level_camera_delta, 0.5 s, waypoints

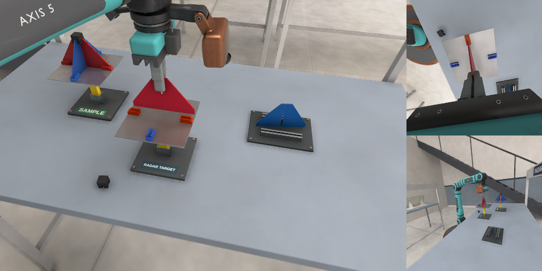R -84 326 459, 1 100 0, 20 0 98, 2. Base. Camera 557, 1 72 69, 100 -1 0

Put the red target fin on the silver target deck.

R492503499500500500498 B500500500
